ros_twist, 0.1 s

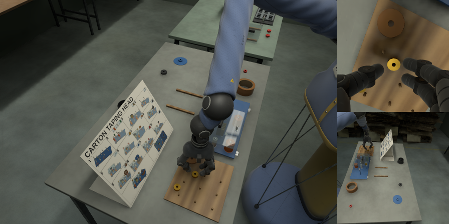R 688 265 64, -1 0 -100, -100 -4 1, 31, tips 0 -27 176, 15 26 178, -15 27 178. Base. Camera 760 756 903, 5 -69 -73, -100 -8 0

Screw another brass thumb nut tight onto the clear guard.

twist: {linear: {x: 0.002, y: 0.003, z: -0.092}, angular: {x: 0.00, y: 0.00, z: 0.00}}
gripper: {position: 0.031}
thumb: {thumb_x: 0.000, thumb_y: 0.000, thumb_z: 0.000}
index: {index_x: 0.000, index_y: 0.000, index_z: 0.000}
middle: {middle_x: 0.000, middle_y: 0.000, middle_z: 0.000}
cmd_vel: {linear: {x: 0.000, y: 0.000}, angular: {z: 0.00}}
